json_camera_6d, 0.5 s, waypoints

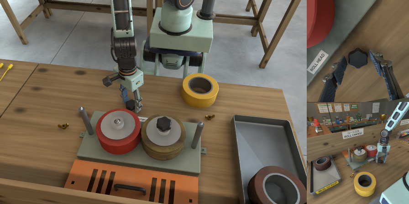R -90 4 895, -1 64 77, -73 -53 43, 61. Base. Camera 729, 1 -63 -77
{"arm": {"position": [-0.090, 0.004, 0.895], "rotation": [-0.679, 0.562, -0.472, -0.734, -0.528, 0.427], "gripper": 0.061}, "base": [0.000, 0.000, 0.000]}

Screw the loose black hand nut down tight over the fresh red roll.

{"arm": {"position": [-0.090, 0.004, 0.895], "rotation": [-0.679, 0.562, -0.473, -0.734, -0.528, 0.427], "gripper": 0.036}, "base": [0.000, 0.000, 0.000]}
